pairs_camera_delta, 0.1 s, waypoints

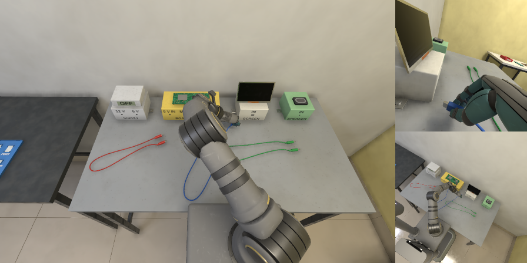R 159 -44 850, 27 22 94, 90 29 -32, 4, tips 12 29 104, 17 45 106, 4 47 105. Base. Head 0 54. Camera 708, 0 -59 -81

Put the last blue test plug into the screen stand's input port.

position x=+12 y=-2 z=-16 rotation rx=+3.9 ry=-14.8 rz=+6.1 grip=-4 thumb thumb_x=+2 thumb_y=+14 thumb_z=-5 index index_x=+0 index_y=-10 index_z=-4 middle middle_x=+0 middle_y=-4 middle_z=-2 | base forward=+0 left=+0 turn_left=+0.0 | head pan=+0.0 tilt=-0.4
